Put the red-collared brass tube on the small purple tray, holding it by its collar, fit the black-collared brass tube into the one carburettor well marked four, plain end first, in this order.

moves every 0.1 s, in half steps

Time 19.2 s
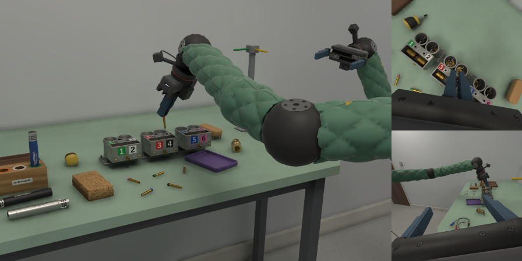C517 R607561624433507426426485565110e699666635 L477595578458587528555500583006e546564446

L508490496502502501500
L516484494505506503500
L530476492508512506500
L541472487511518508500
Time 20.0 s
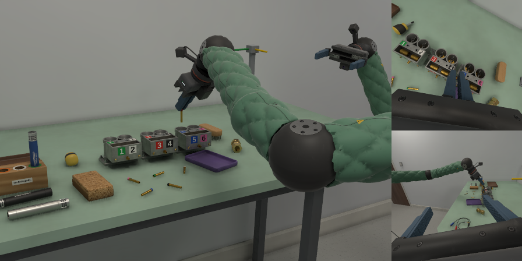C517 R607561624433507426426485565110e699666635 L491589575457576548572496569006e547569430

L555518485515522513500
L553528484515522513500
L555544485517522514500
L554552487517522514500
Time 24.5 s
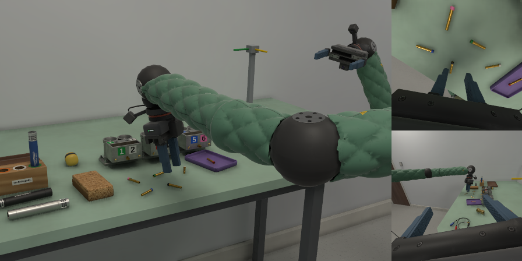C517 R607562624434507426426485565110e699666635 L487616528522597493544496589036e547564425

L491496479485492494500
hold
L501498496497500500500
hold
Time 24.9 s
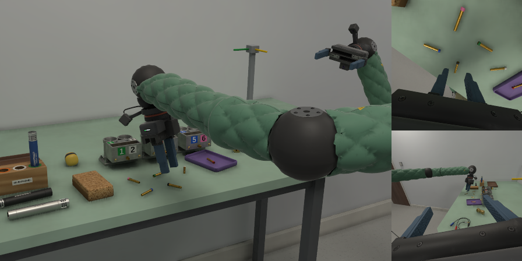C517 R607561624433507426426485565110e699666635 L486616526524597489542500591036e546563428

L501498498
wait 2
L502498497
L502500497
hold
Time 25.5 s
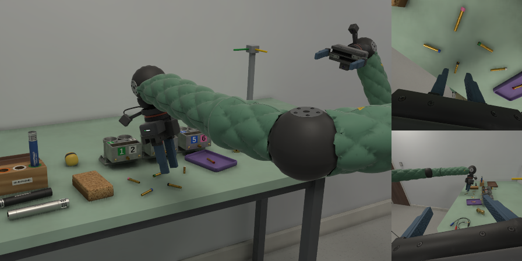C517 R607561624433507426426485565110e699666635 L486616526523597489542500591036e546563428

hold
hold
L501504498500500500486
L501514498
L502530497
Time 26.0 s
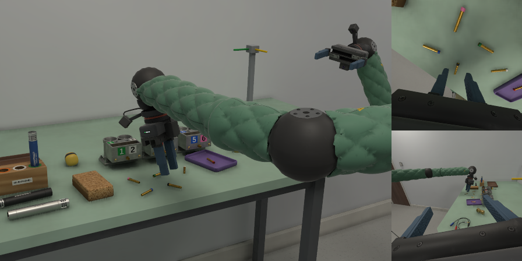C517 R607561624433507426426485565110e699666635 L486617526524597489542500591036e546564429

L502538497
L502536497
L501524498
L501514498
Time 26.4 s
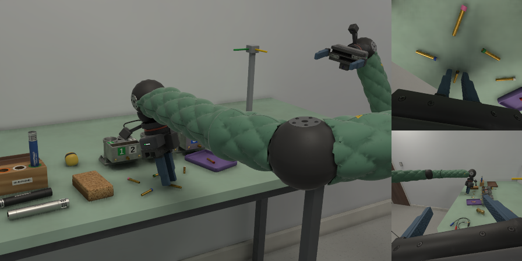C517 R607561624433507426426485565110e699666635 L486625526524596489542500591022e547567429

L501508498
hold
L501502498500500500478
hold
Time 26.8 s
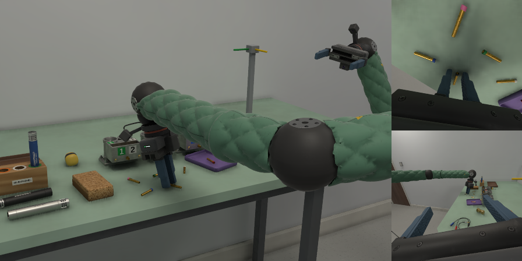C517 R608561624433507426426485565110e699666635 L486626526524596489542500591022e547568429

hold
hold
hold
hold
hold
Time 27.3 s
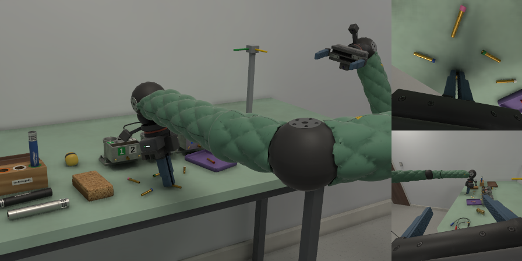C517 R607561624433507426426485565110e699666635 L485626526524597489542500591006e547568429

hold
L502490497
L502476497502500501500
L500454510507502505500
L497442525516508509500
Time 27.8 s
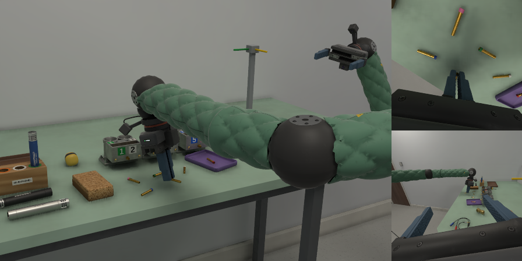C517 R607561624433507426426485565110e699666635 L485621527522597491543498590006e547566428

L492442556531516522500
L487448581546524532500
L484454599552528541500
L482452608554528545500e503522495
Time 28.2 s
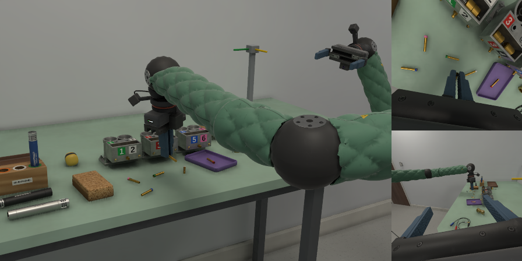C517 R607561624433507426426485565110e699666635 L482611544500598519560484579006e547566425

L482452608550528550500e503524500
L482448608549528555500e503534502
L484448606547526558500e504540505
L484448602544522558500
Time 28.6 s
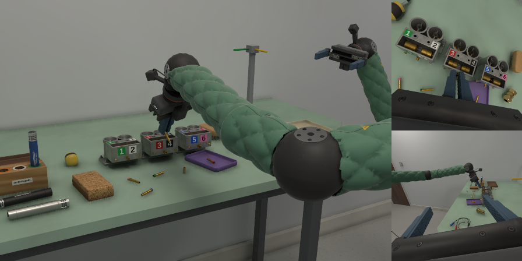C517 R607561624433507426426485565110e699666635 L479601566474581552579487561006e547570424

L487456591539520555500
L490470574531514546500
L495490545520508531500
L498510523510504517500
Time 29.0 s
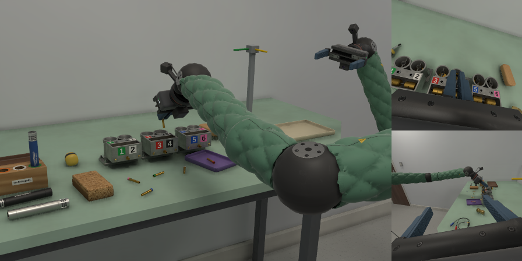C517 R607561624434507426426485565110e699666635 L477597579459561568585499552006e548577426

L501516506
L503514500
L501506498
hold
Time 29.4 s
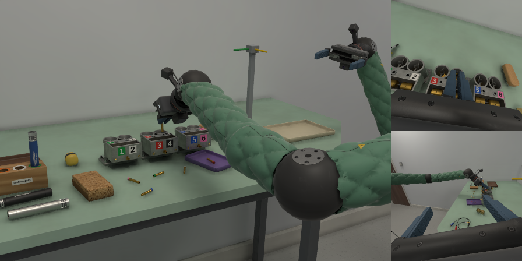C517 R607561624433507426426485565110e699666635 L477600580459560569586500552006e549580426

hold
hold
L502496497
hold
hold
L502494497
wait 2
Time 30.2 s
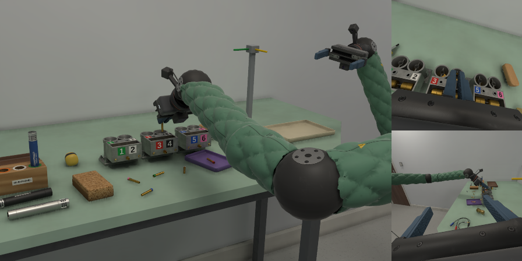C517 R607561624433507426426485565110e699666635 L477600580459560569586500552006e549579426

hold
L503496500498500499500
L503494500495500497500
L503490500489500492500
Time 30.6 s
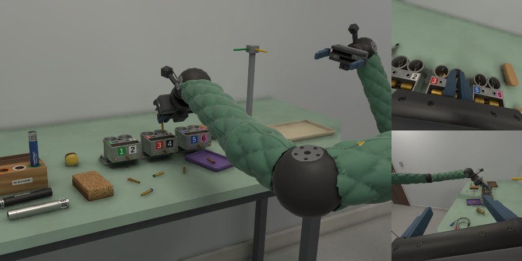C517 R607561624433507426426485565110e699666635 L477599580459561568586500552006e549579427

L502490497483500490500
L501494498481500489500
L501498498481500489500
L503502500485500490500
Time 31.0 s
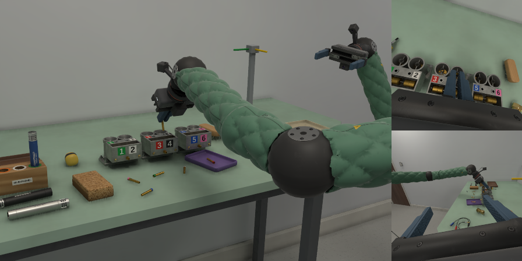C517 R607561624433507426426485565110e699666635 L477599580465573558586500551006e547572432

L502500497490500493500
hold
hold
hold
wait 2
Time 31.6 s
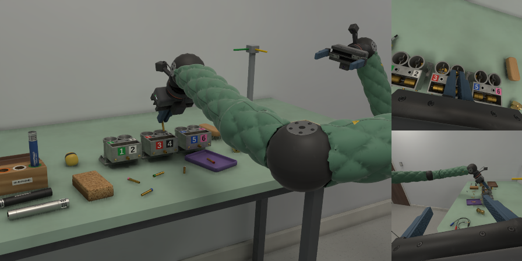C517 R607561624433507426426485565110e699666635 L477599580467576556586500551006e547571434

L502498501
hold
hold
hold
L502498497
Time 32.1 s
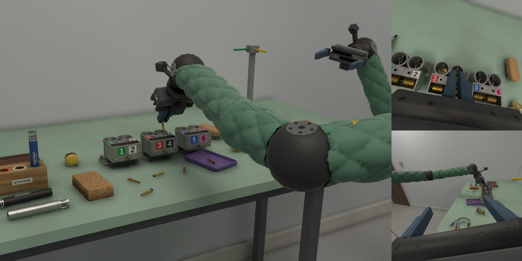C517 R607561624433507426426485565110e699666635 L477600580467576556586500551006e547571434

L501502496
L501506496
L501508498
L501506498
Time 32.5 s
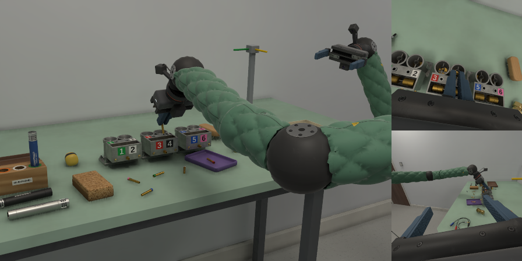C517 R607561624433507426426485565110e699666635 L477601580467576556586500551006e547572434

L501504498502500501500
L502500497507500505500
L503498495510500507500
L503498495511500508500
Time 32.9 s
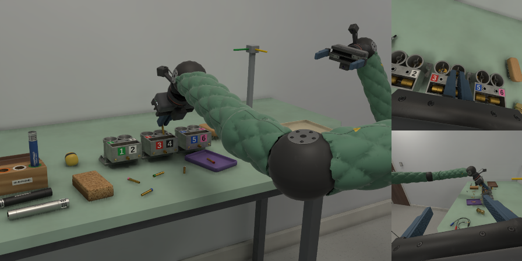C517 R607561624433507426426485565110e699666635 L477602580464572560586500552006e547574432

L503500495511500508500
L505500493513500509500
L505500493517500510500
L506502492517500510500
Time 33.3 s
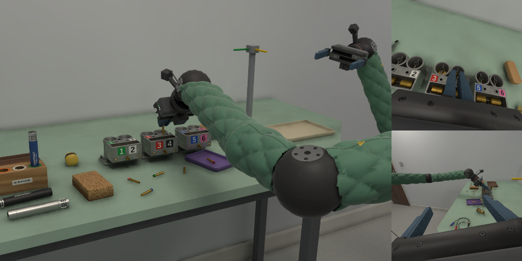C517 R607561624433507426426485565110e699666635 L477602579459561568586500552006e549579427

L506502492517500510500
L506502492515500510500
L506502492513500509500e508526489
L505502493511500505500
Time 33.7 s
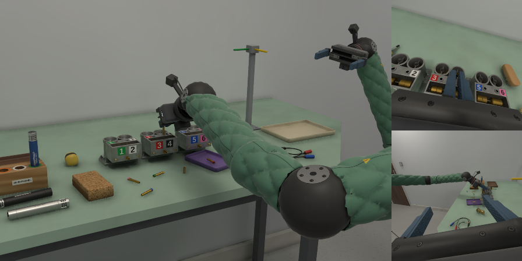C517 R607561624433507426426485565110e699666635 L478602578455551574586500552006e551585422

L503502495508500503500
hold
hold
hold
hold
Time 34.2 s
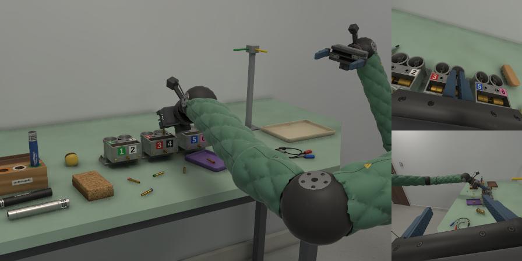C517 R607561624433507426426485565110e699666635 L478603578455549575585500552006e551587420

L502498497500500500506
L501502498
L501510498
L503516500
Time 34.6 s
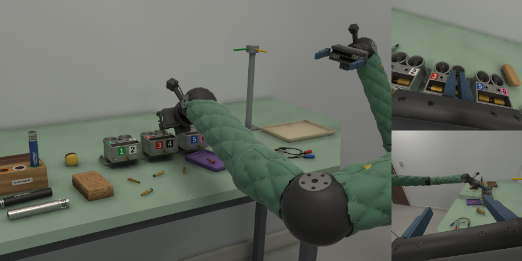C517 R607561624433507426426485565110e699666635 L478604578455549575586500552006e552588420

L504518498491500496500
L503514500479500488500
L502506501468500480500
L502502501458500473506
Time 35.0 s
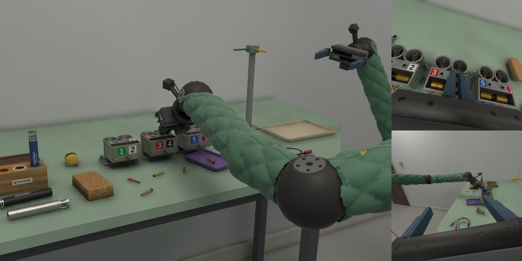C517 R607561624433507426426485565110e699666635 L478607578460565565585500552007e550582424

L500500500454500472500
L501498498452500471500
L502496497454500472500
L502494497455500470500
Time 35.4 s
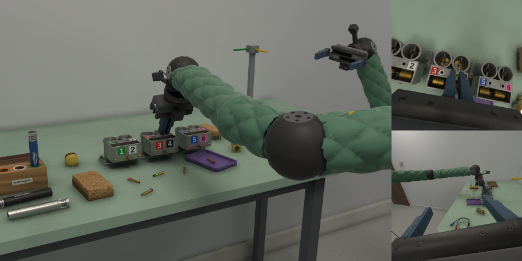C517 R607561624433507426426485565110e699666635 L478608578476589539586500552007e546568440

L503492495454500472500
L503492495454500472500
L503496495463500479500
L503502495476500485500
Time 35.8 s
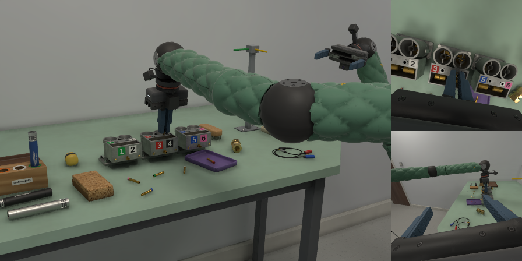C517 R607561624434507426426485565110e699666635 L478608578493599512586500551007e547558460

L503506495489500492500
L503508495
hold
L502504497
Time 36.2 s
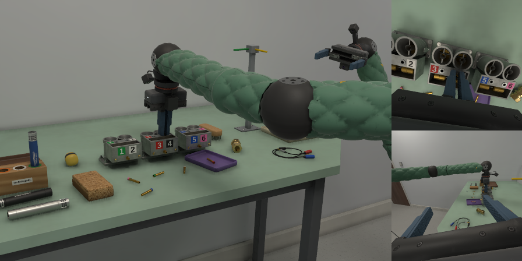C517 R608561624433507426426485565110e699666635 L478609577495599509586500551006e547558463

hold
hold
L503502500500500500510
hold
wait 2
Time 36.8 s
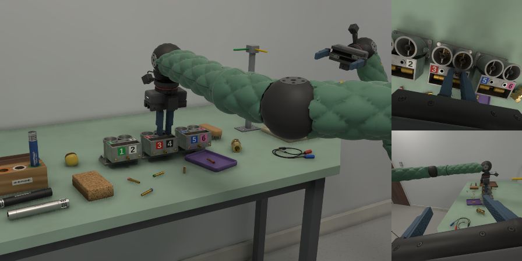C517 R607561624433507426426485565110e699666635 L479610577495600509586500551016e547558464

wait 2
L502498497
L502494497
L502490497
L502482497
L503480495
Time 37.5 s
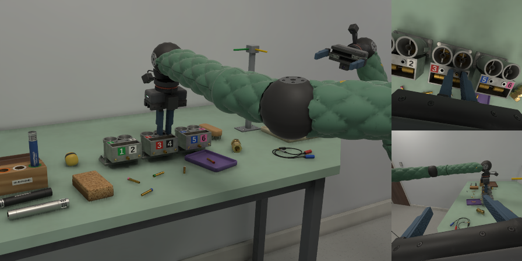C517 R607561624433507426426485565110e699666635 L479608577495599509586500551016e547557463

L503482495
L502488497
hold
hold
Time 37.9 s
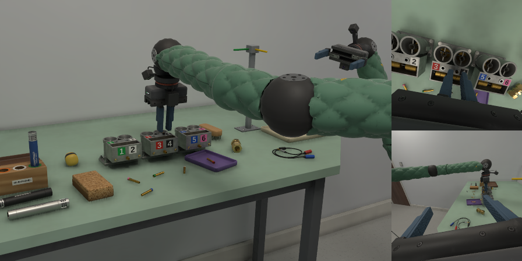C517 R607561624433507426426485565110e699666635 L479606577495599509586500551016e547556463

L501498498500500500484
hold
hold
L504496498
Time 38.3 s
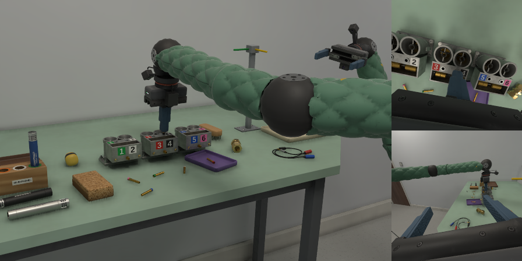C517 R607561624433507426426485565110e699666635 L479606577495600509586500551000e547556463

hold
L502498497
L502500497
L502504497
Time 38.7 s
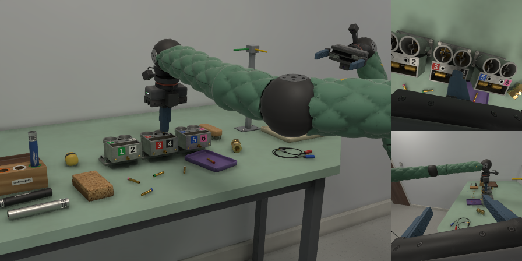C517 R607561624433507426426485565110e699666635 L479607577495599509586500551000e547556463

L501508498
L501506498
L501504498
hold
hold
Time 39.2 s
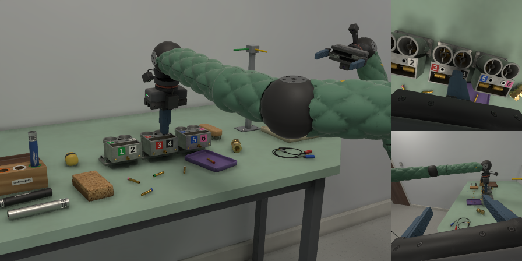C517 R607561624433507426426485565110e699666635 L479608577495599509586500551000e547557463

L502484497
L502468497503500502500
L507452490518500513500
L511448481535500523540
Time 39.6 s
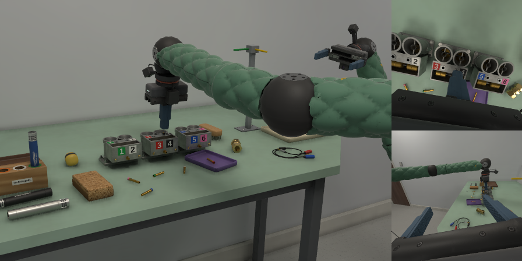C517 R607562624434507426426485565110e699666635 L479605577494599510586500551000e547555459

L514448470551500531540
L516450470561500536540
R501498498 L520452472562500537540
R500498500 L520456475557500533540
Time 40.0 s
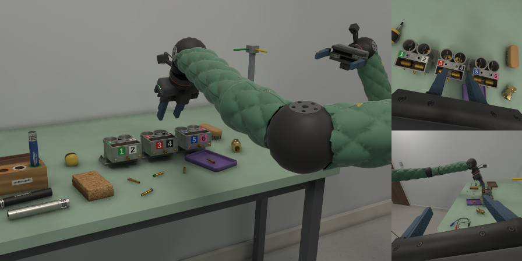C517 R608561623433507426426485565110e699666635 L482594571470582548586500552048e546563429

L517464480543500526500
L510474485529500518500
L507484493516502509500
hold
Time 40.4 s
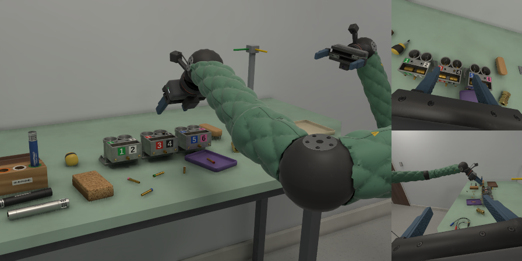C517 R607561624434507426426485565110e699666635 L484589569461565565586500552070e549571415

L500496497502500501500
hold
hold
L502496497
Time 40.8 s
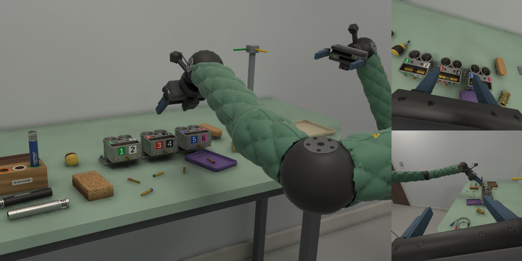C517 R607561624434507426426485565110e699666635 L484589568460564565586500552070e549571415

hold
hold
hold
hold
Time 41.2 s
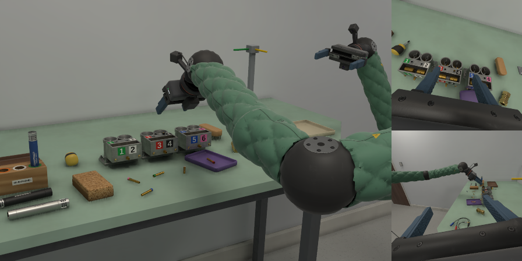C517 R607561624433507426426485565110e699666635 L484589568460564566586500552070e549571415

hold
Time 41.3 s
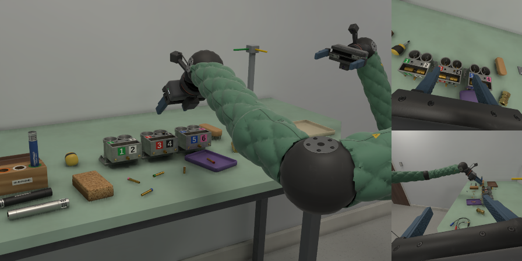C517 R607561624433507426426485565110e699666635 L484589568460564566586500552070e549571415

hold
hold
hold
hold
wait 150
done
